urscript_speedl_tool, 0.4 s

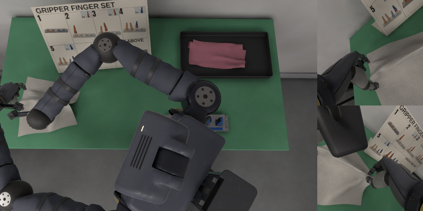R -389 961 258, 1 100 0, -1 0 100, 0, tips 15 41 123, 16 57 124, 7 45 64, -10 42 57, -22 41 52. L -569 1001 289, 0 100 -3, 1 -3 -100, 49, tips 15 -4 125, 15 -91 125, 6 -44 74, -10 -40 66, -21 -39 60. Base. Camera 1040, 0 97 25, 100 0 0

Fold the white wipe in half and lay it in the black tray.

speedl(in_tool([0.000, 0.000, 0.000, 0.00, 0.00, 0.00]), a=5) # right
rq_move(255) # right
set_thumb([0.000, 0.000, 0.000]) # right
set_index([0.000, 0.000, 0.000]) # right
set_middle([0.000, 0.000, 0.000]) # right
set_ring([0.000, 0.000, 0.000]) # right
set_little([0.000, 0.000, 0.000]) # right
speedl(in_tool([0.002, 0.035, -0.003, 0.05, -0.01, 0.00]), a=5) # left
rq_move(127) # left
set_thumb([0.000, 0.000, 0.000]) # left
set_index([0.000, 0.000, 0.000]) # left
set_middle([0.000, 0.000, 0.000]) # left
set_ring([0.000, 0.000, 0.000]) # left
set_little([0.000, 0.000, 0.000]) # left
set_base([0.000, 0.000, 0.000])
